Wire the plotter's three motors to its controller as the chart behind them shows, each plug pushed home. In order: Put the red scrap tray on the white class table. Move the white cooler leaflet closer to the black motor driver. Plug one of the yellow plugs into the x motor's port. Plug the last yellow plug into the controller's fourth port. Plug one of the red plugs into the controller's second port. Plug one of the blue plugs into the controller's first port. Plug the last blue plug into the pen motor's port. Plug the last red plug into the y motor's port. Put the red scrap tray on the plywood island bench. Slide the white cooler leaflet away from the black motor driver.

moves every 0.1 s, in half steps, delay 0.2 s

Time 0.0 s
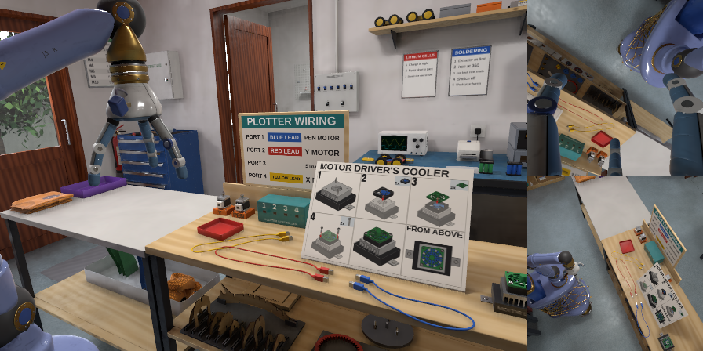C514 R444528397500600500408500540142t500418647i571541647m429541647e381505365

hold
R500496500
R500488500e500488500
R500478500e501476498
R500468500e499464498
R500458500e499458502
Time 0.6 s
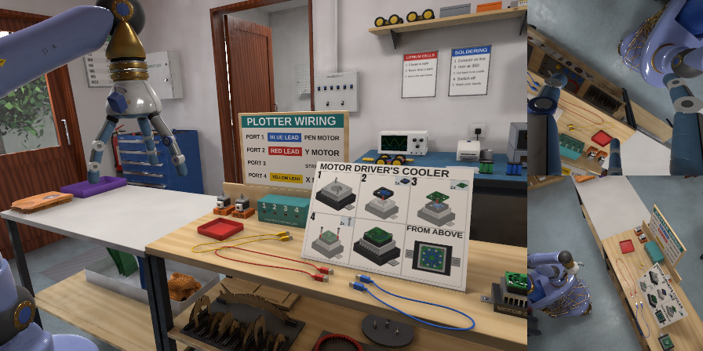C514 R444526397500600500408500540142t500418647i571541647m429541647e381504366

R500448500e502456507
R500448500e502456507
R500452500e503456505
R500456500e501458502
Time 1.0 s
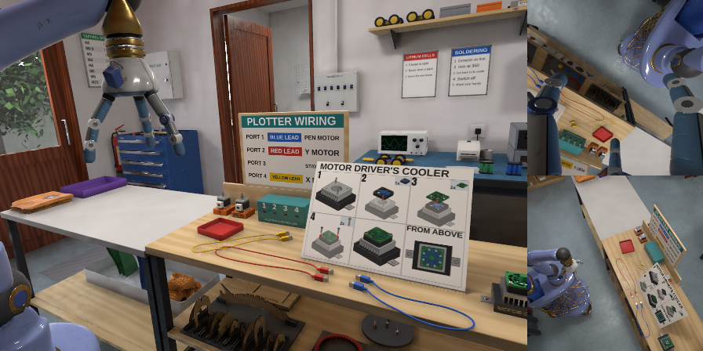C514 R444517397500600500408500540142t500418647i571541647m429541647e381496366

R500458500e500458500
R500458500e500458500
R500460500e501458498
R500460500e500458500
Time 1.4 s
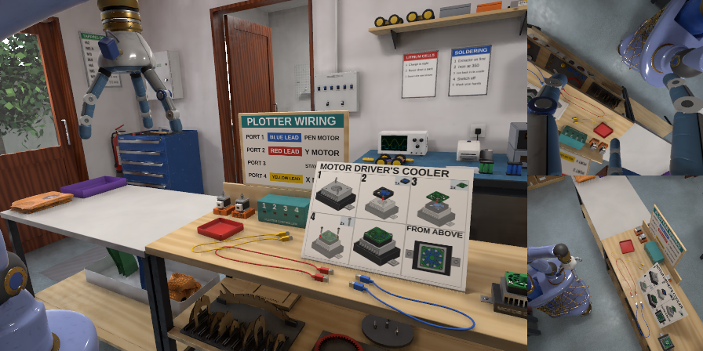C514 R444507397500600500408500540142t500418647i571541647m429541647e381487367

R500456500e500458500
R500456500e501458502
R500460500e500460500
R500462500e500460500
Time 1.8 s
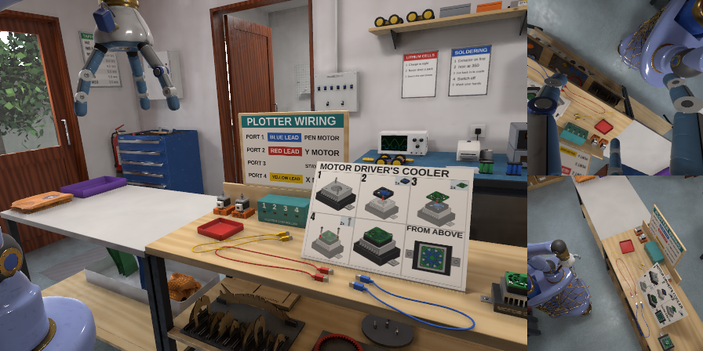C514 R444498397500600500408500540142t500418647i571541647m429541647e381478367

R500462500e501460498
R500458500e500458500
R500460500e501458498
R500458500e500458500
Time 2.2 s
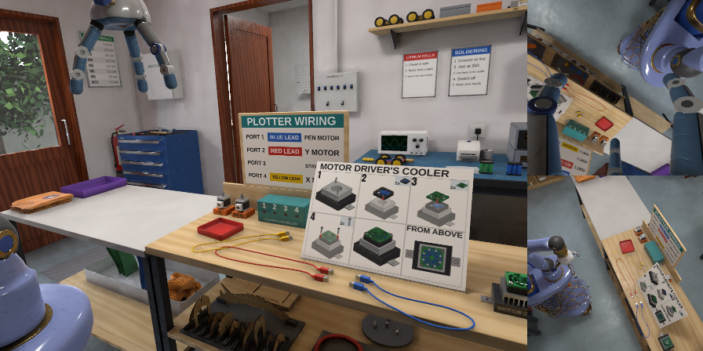C514 R444489397500600500408500540142t500418647i571541647m429541647e381467367

R500458500e500458500
R500464500e499458496
R500476500e499464489
R500486500e498478491
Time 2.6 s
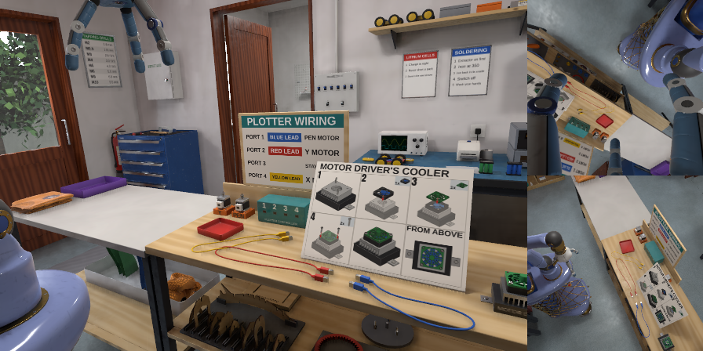C514 R444481397500600500408500540142t500418647i571541647m429541647e381461367

hold
hold
hold
B502502499
B508506498
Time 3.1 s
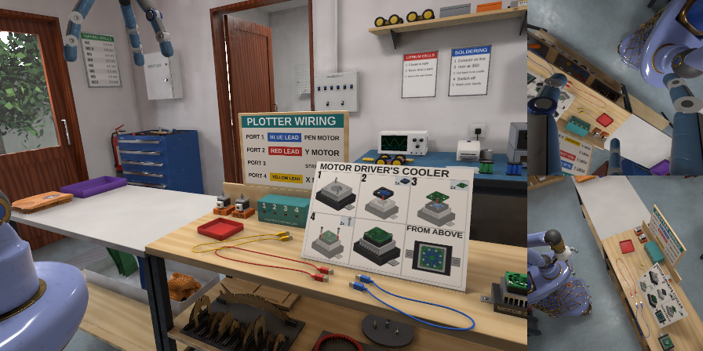C514 R444479397500600500408500540142t500418647i571541647m429541647e381456365

B516512496
R500500506 B523517494
B530523492
B537527490
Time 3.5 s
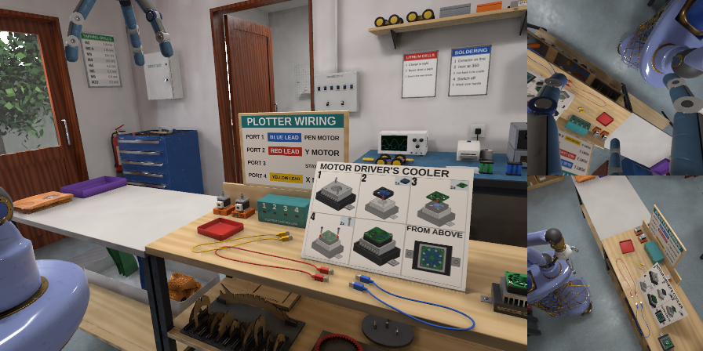C514 R444479400500600500409499541142t500418647i571541647m429541647e380456369

B542531488
B546534487
B548536487
B549537487
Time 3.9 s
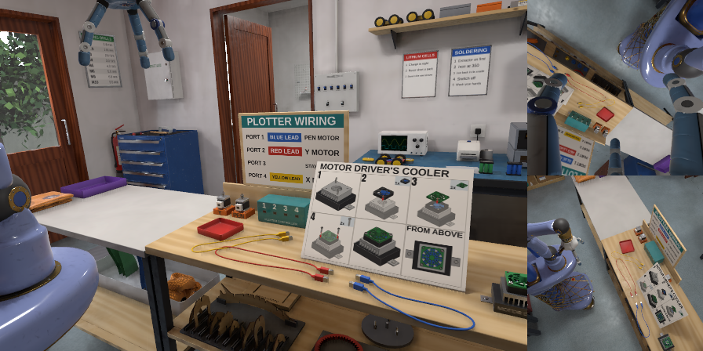C514 R440479416500600500410500543142t500418647i571541647m429541647e376456387

B550537487
B548535487
B544533488
B540530489
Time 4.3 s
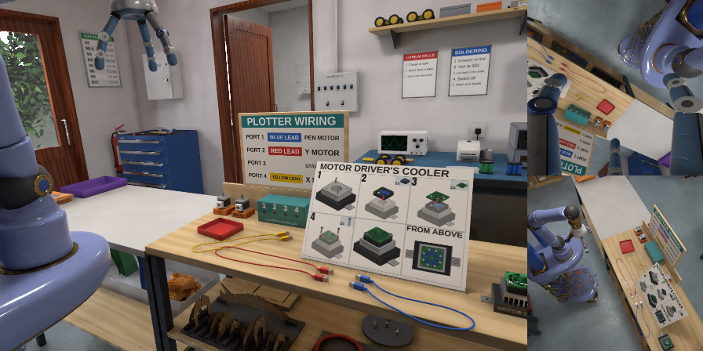C514 R436479439500600500412500547142t500418647i571541647m429541647e371456412

B535526490
B528521492
R501500496 B521516494
B513510497
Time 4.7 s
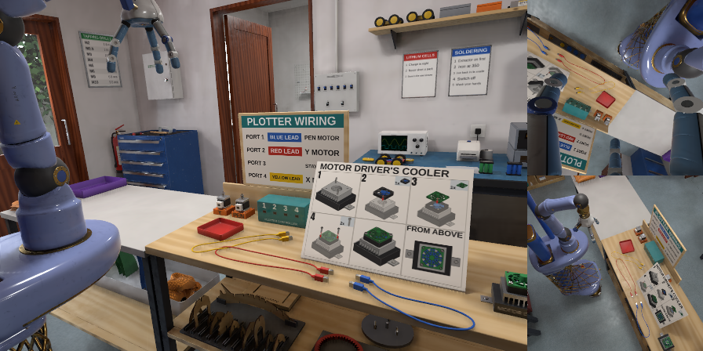C514 R434479458500600500413500550142t500418647i571541647m429541647e368456433

hold
hold
hold
hold
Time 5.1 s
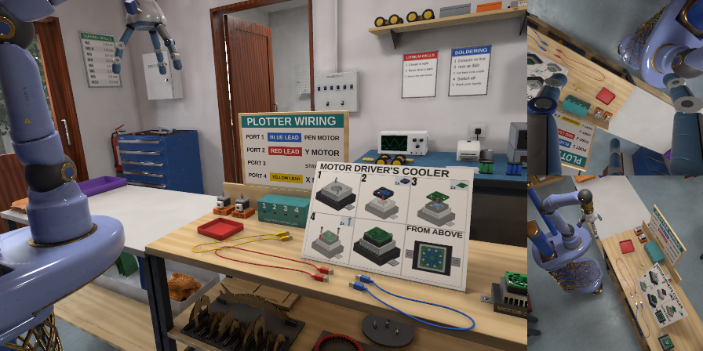C514 R433479464500600500414500551142t500418647i571541647m429541647e366456440

hold
hold
hold
hold
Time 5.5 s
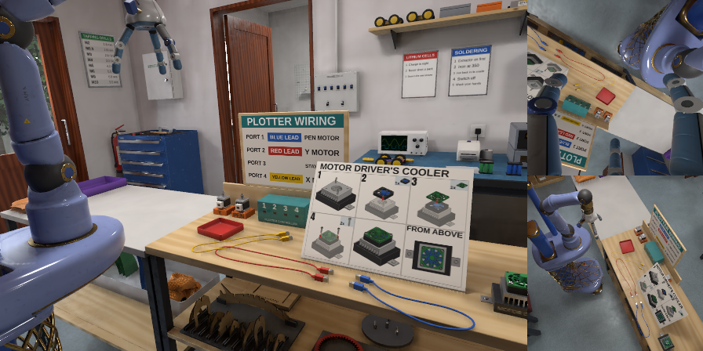C514 R433479464500600500414500551142t500418647i571541647m429541647e366456440

hold
Rt500494497i505503497m495503497
Rt500485491i513508492m487508492
Rt500478485i520512486m480512486
Rt500479484i520512485m480512485
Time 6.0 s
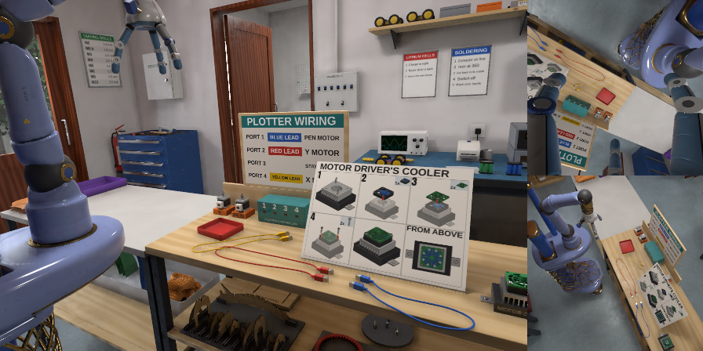C514 R433479464500600500414500551142t500415645i573542645m427542645e366456440

Rt500486488i514508488m486508488
Rt500494494
hold
Ri501500499m499500499
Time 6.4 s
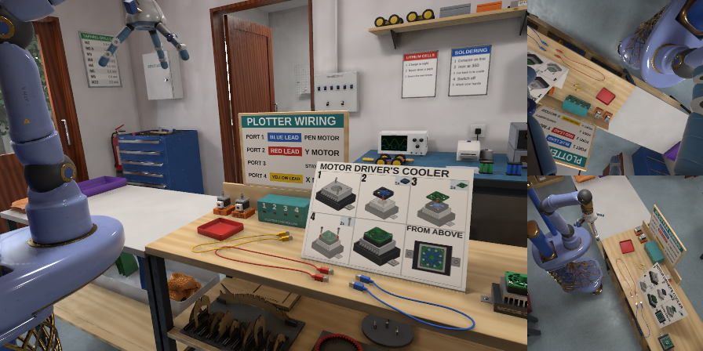C514 R433479464500600500414500551142t500391627i595555629m405555629e366456440

hold
Re491496516
Re487494532
Re486494534
Re489496530
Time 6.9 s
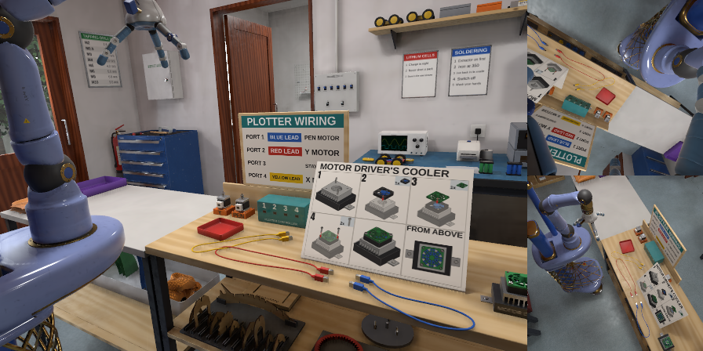C514 R433479464500600501414499550142t500391627i596555628m404555628e366455441

Re492498527
Re493498523
Re495498519
hold
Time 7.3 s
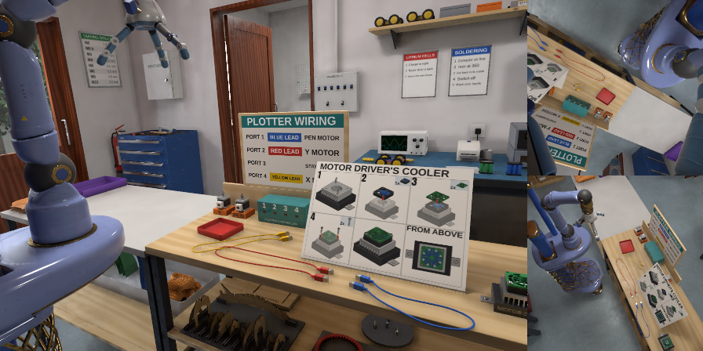C514 R433479464500600500414499551142t500391627i596555628m404555628e363454449

Re497500518
hold
Re497500518
R501498504
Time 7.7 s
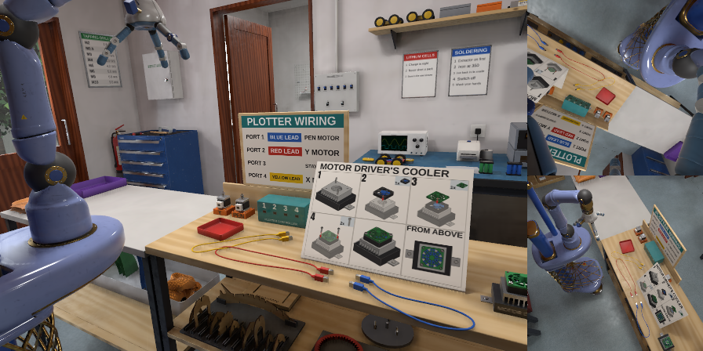C514 R433479464500600500414500551142t500391627i596555628m404555628e363454451

R504498516
R510496538500502500500
R519490566500504500500
R526486591500504500500
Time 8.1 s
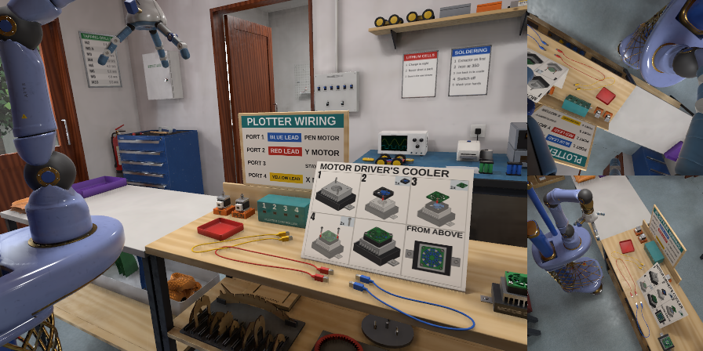C514 R434479466500600500414500551142t500391627i596555628m404555628e364454455

R529488602500504500500
R529492604501506498500
R528500599502506499500e557512535
R527516589502504501500e548512528
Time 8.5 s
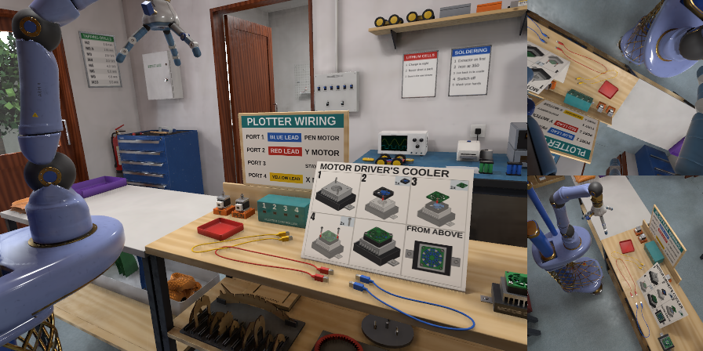C514 R438476482500600500415500553142t500391627i596555628m404555628e372455460

R523548567502504501500
R514578552
R509596540
R511604534502502499500
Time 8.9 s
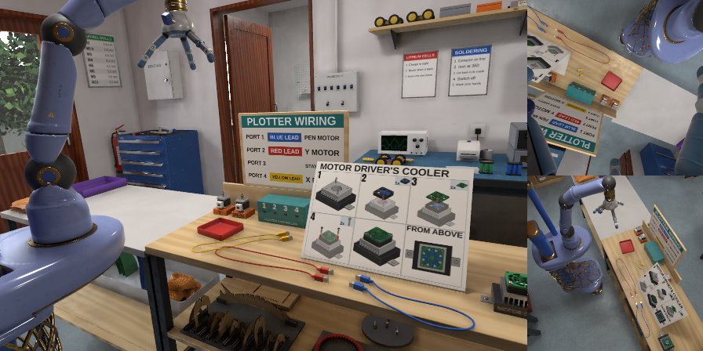C514 R444480501500600499417500556142t500391627i596555628m404555628e381457467

R512608532
R510610532501502498500
R508608531
R510610532
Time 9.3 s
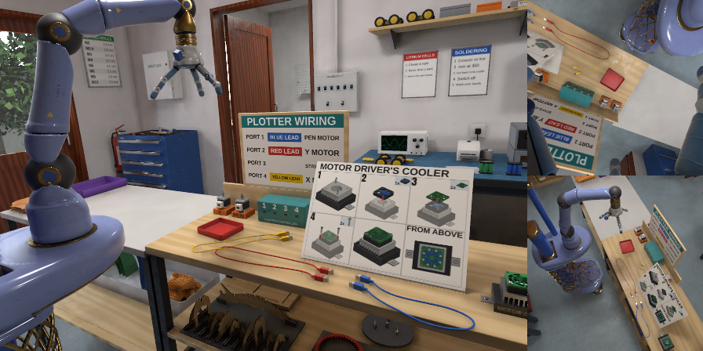C514 R446502509499600500418499557142t500391627i596555628m404555628e379456467

R510610530501502498500
R510610530
R510608532
R512610532502502499500
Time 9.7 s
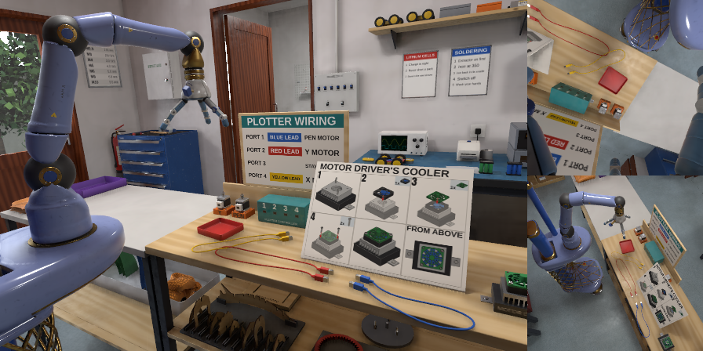C514 R448526516499600499419500558142t500391627i596555628m404555628e382457469

R510610532
R510610532501502498500
R510610532
R510610532
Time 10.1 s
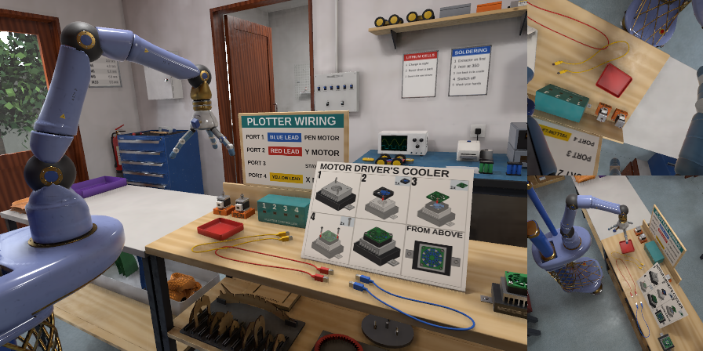C514 R450549523499600500420500559142t500391627i596555628m404555628e389461475

R510610530502502499500
R510610530
R510606530501502498500
R509598527
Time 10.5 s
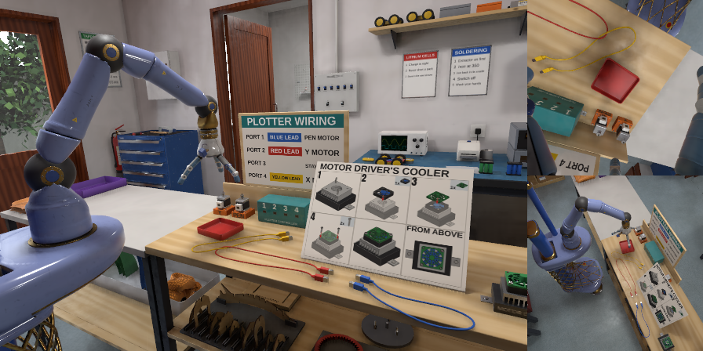C514 R451572530499600500420500560142t500391627i596555628m404555628e399468484

R507574521
R505550512
R503524505
hold
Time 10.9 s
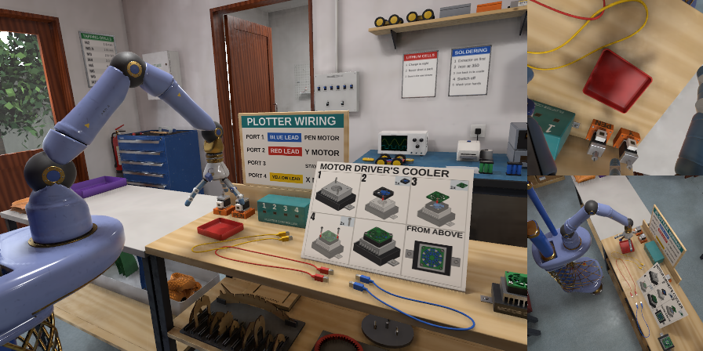C514 R453592536499600499421500561142t500391627i596555628m404555628e408477493

hold
hold
R498518499
R496536501
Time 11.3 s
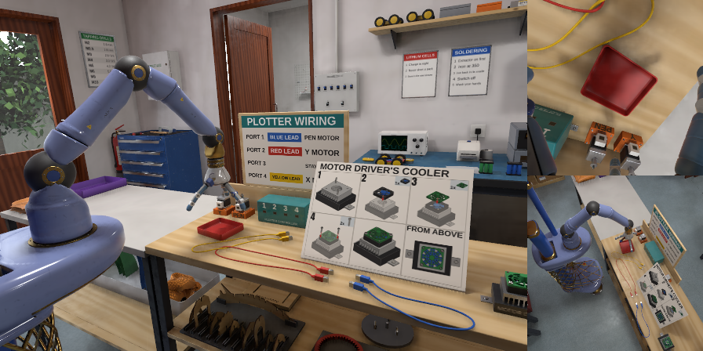C514 R453595537500600500421500561142t500391627i596555628m404555628e409479494

R496554501500502500500
R496564501
R496564499
R498556499
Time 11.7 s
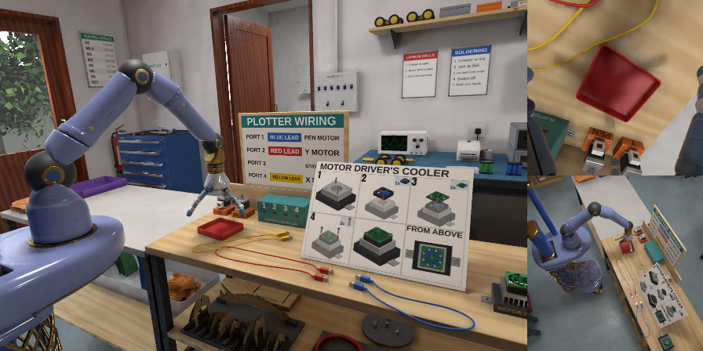C514 R453602537500600500421500562142t500391627i596555628m404555628e411482496

R500540500
R500528500
R500516500
hold
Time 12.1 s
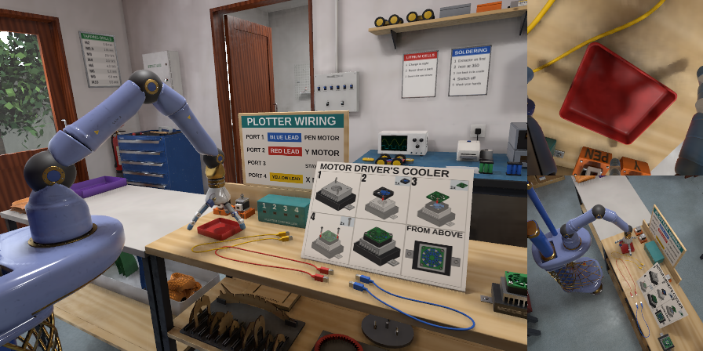C514 R452614537500600500422500562142t500391627i596555628m404555628e415489500

hold
hold
Rt500505504i495497504m505497504
hold
Rt500505504i495497503m505497503
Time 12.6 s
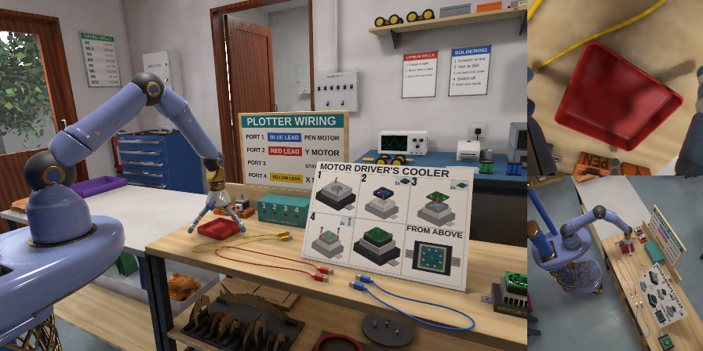C514 R452616537500600500422500562142t500391627i596555628m404555628e416490500

Rt500506505i495498503m505498503
Ri495498503m505498503
Rt500505504i495497504m505497504
Rt500504504
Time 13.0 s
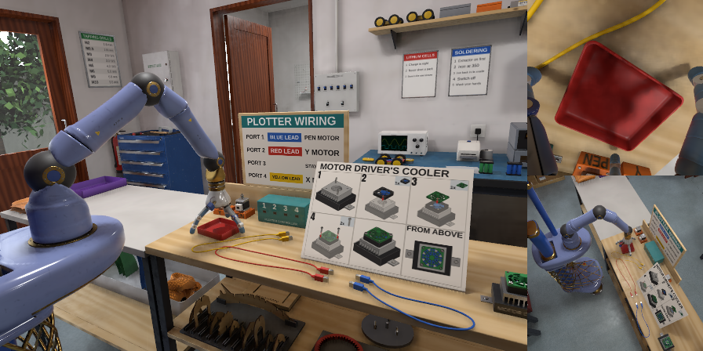C514 R452616537500600500422500562142t500398633i589551633m411551633e416490500

Rt500504503i497498503m503498503
Rt500505503i495497504m505497504
Rt500506504i495497504m505497504
Rt500504503i495497504m505497504
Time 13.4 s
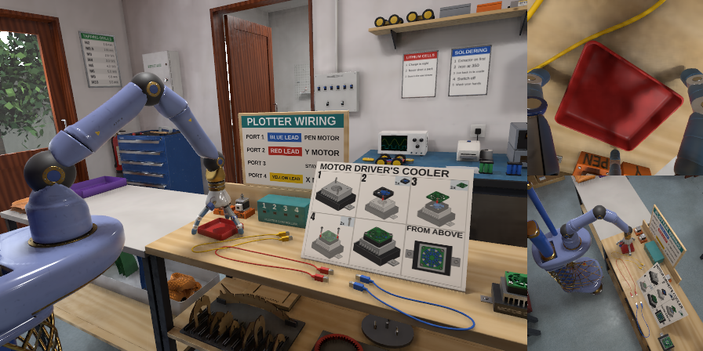C514 R452616537500600500422500562142t500403637i585549637m415549637e416490500

Rt500503503i495497504m505497504
Rt500503502i495497503m505497503
Rt500504502i495497503m505497503
Rt500505503i495497503m505497503
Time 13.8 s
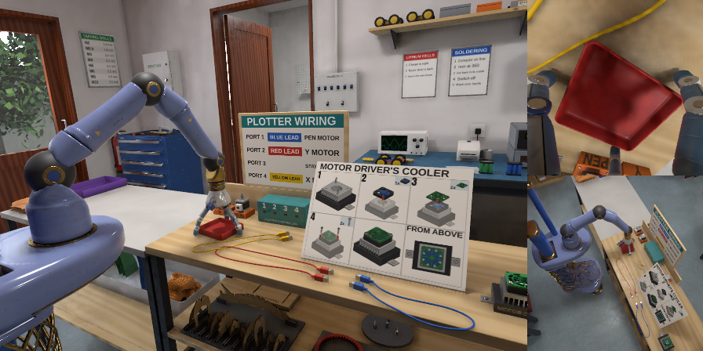C514 R452616537500600500422500562142t500409641i578545642m422545642e416490500

hold
Rt500503502i497499502m503499502
Rt500504502i497499502m503499502
Rt500504502i497498501m503498501
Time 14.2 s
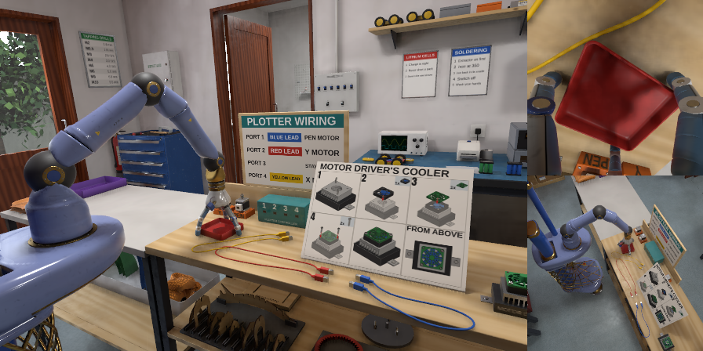C514 R452616537500600500422500562142t500413644i573542645m427542645e416490500

Rt500504502i501500500m503498501
Rt500504500m505497500
Rt500504500m505497500
Rt500504500m505497500
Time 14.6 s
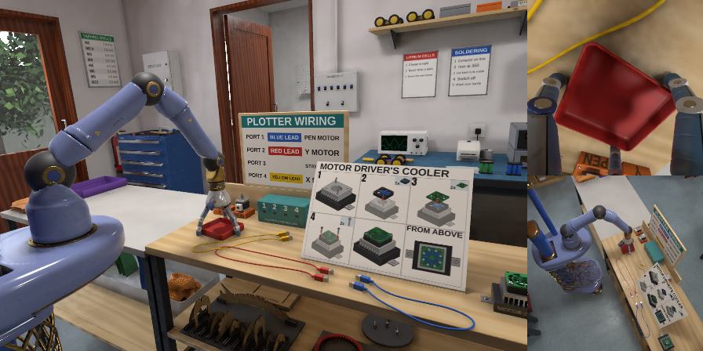C514 R452616537500600500422500562142t500418646i571541646m430541646e416490500

Rt500504500m505497500
Rt500504500m505497500
Rt500503500m501499500
Rt500503500
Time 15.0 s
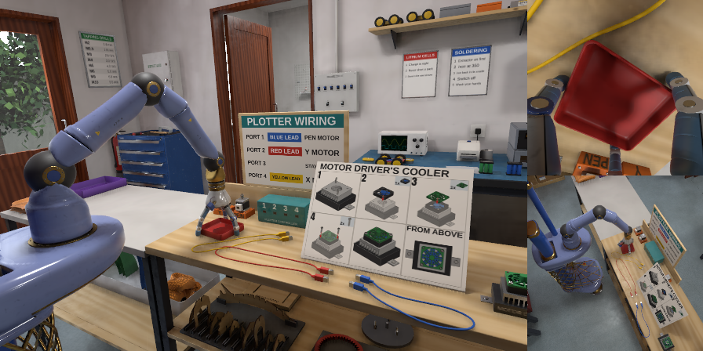C514 R452616537500600500422500562141t500424647i574542645m436537646e416490500

Rt500501501i493496503m506496502
Rt500506503i485492506m515492503
Rt500512503i478488507m522488503
Rt500513503m522489503
Rt500513502i482491505m522489502
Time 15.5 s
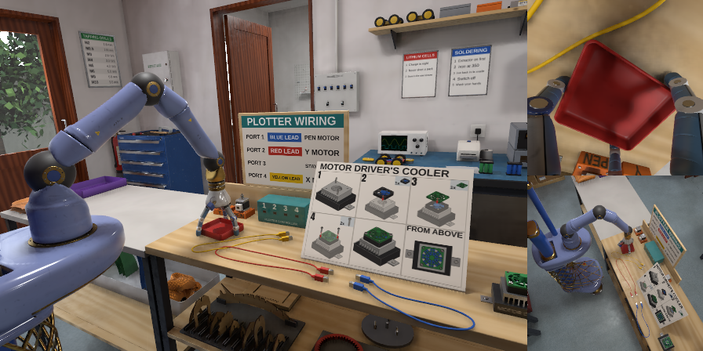C514 R452615537500600500422500562136t500426648i571540647m437535647e416490500

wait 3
R501494498
R501486498
R500472500
R500458500
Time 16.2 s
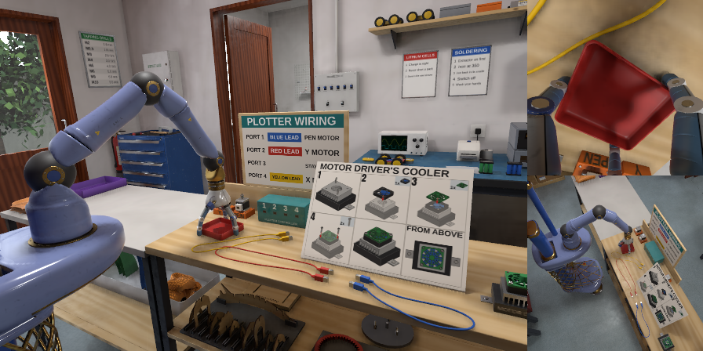C514 R452615536500600500422500562133t500427648i570539647m438535647e416489500

R498446501
R497442503
R487448515
R475458528
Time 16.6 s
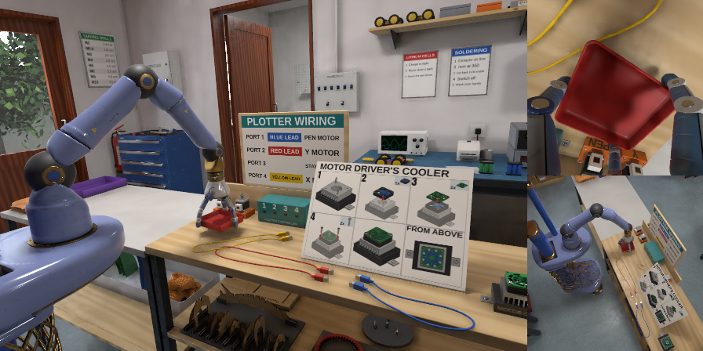C514 R452605537500600500422500562133t500427648i569539647m438535647e413485498

R461474549
R448490564
R442498571
R440500572
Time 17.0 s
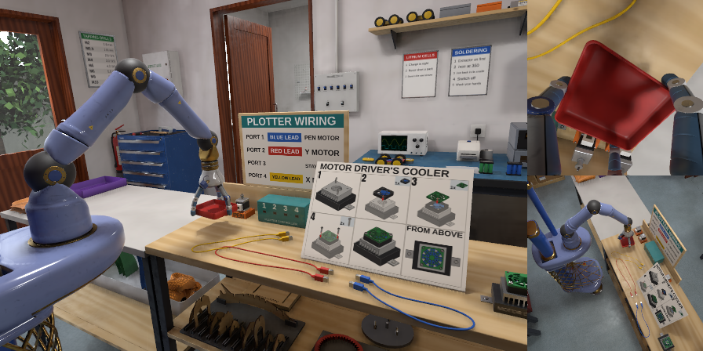C514 R446598544500600500422500562133t500427648i569539647m438535647e407480498

R440500572
R441498575
R441498575
R440500572
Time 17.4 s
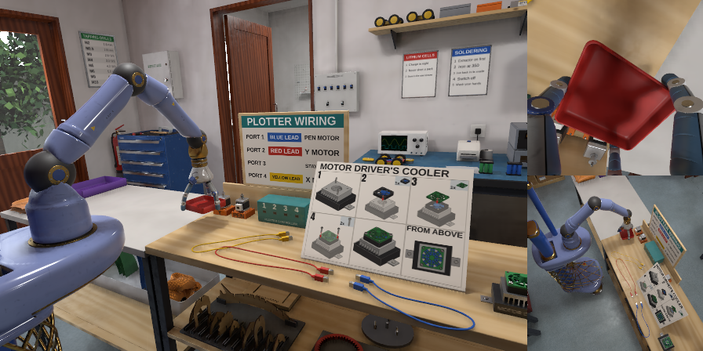C514 R433598559500600499422501562133t500427648i569539647m438535647e402482506

R440500572t499512502i484492505m522488502
R440500572t499512502
R439498574t499512502
R440498572t499512502
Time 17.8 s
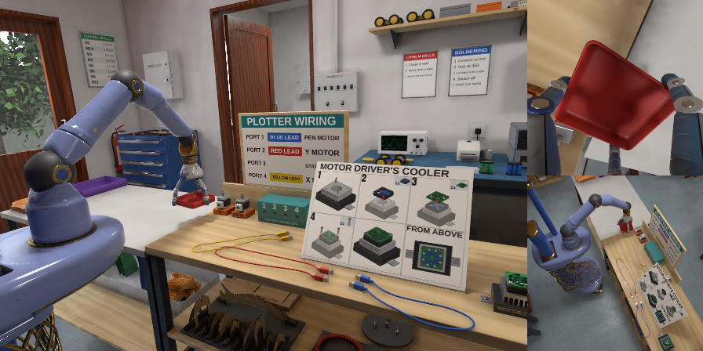C514 R421598575500600499422501562133t500427648i569539647m438535647e396486514

R441500570t498512502
R442500571t498512502i484493505
R445504570t498512502
R452510559t498512502
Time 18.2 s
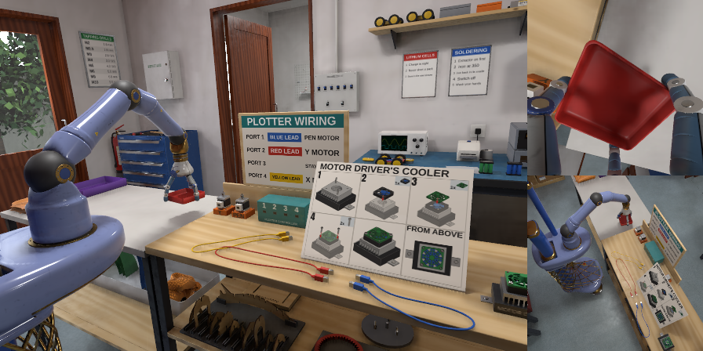C514 R406598592500600499422501562133t500427648i569539647m438534647e388495525

R466526540t498512502m523488502
R481540524t498512502
R493552510t498512502
R499558504t498512502
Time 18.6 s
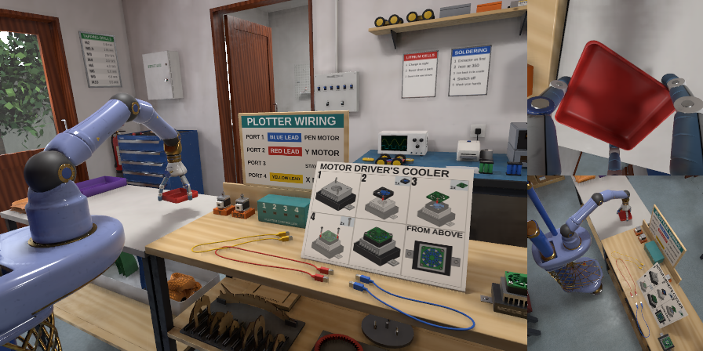C514 R399602601500600499422501562133t500427648i569540647m438534647e384502530

R500558500502500499500t498512502
R501554498t498512502i485492505
R501544498t498512502m524488502
R500532500t498512502e496520507
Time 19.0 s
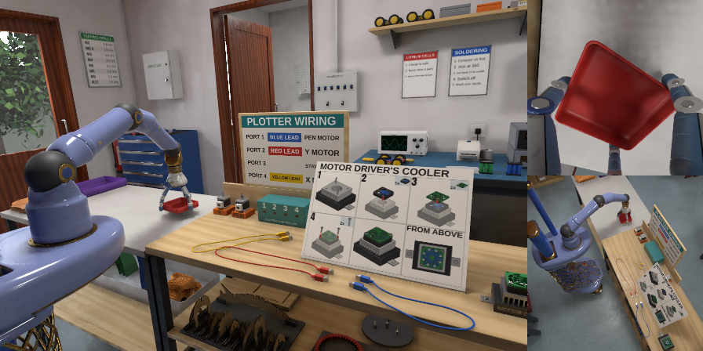C514 R398614602500600500422501562133t500427648i569540647m438534647e384510533

R500520500t498512502e495512505
R500510500t498512502e497506503
Rt498512502i485493505
Rt498512502
